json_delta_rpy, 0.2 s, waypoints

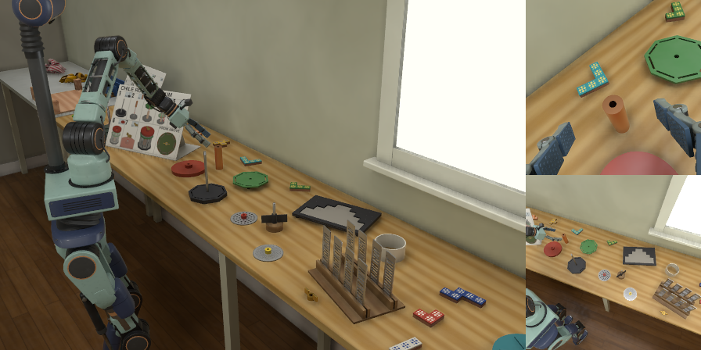R 518 387 993, 69 -18 -71, -25 -97 0, 104. Base. Camera 51 -1755 1809, 29 86 -42, 94 -33 -2

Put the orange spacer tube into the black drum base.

{"arm": {"position": {"x": -1.5, "y": 1.7, "z": -10.0}, "rotation": {"roll": -0.1, "pitch": 0.1, "yaw": 0.0}, "grip": 0.46}}
